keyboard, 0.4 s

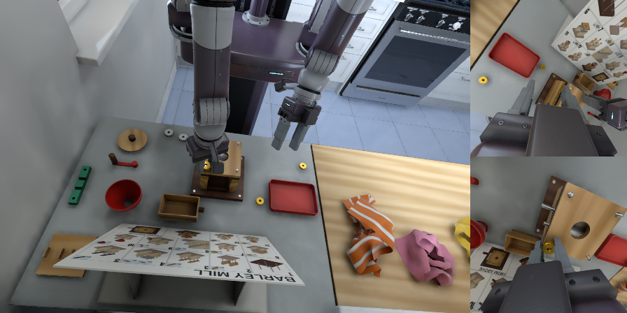R 3 574 346, 0 100 0, 89 0 46, 24. L 214 493 382, -16 86 -48, -90 -32 -29, 55. Base. Camera 716, 12 83 55, 99 -15 0

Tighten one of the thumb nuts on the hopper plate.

R> e1 z10
